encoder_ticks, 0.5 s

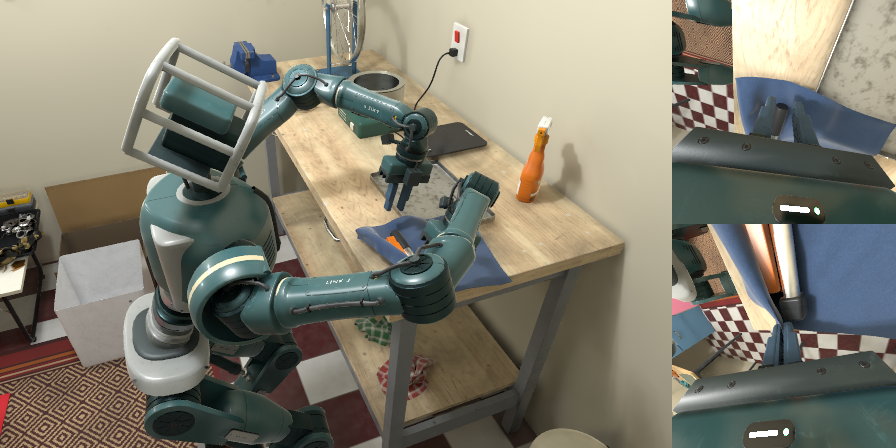R joints 114 35 -110 84 -52 104 -43, 435 -191 926, -41 0 -91, 91 -1 -41, 3. L joints 123 9 -116 72 -42 91 -37, 457 27 955, -23 -1 -97, 97 0 -23, 24. Torso joints 245. Base. Camera 0 -842 1647, 26 75 -61, 94 -34 -1
3349,2443,800,3001,1452,3232,1562,3,3448,2149,727,2871,1572,3083,1626,24,245,0,0,2048

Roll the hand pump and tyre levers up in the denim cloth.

3349,2443,800,3001,1453,3232,1562,4,3454,2151,728,2877,1566,3077,1629,24,245,0,0,2048
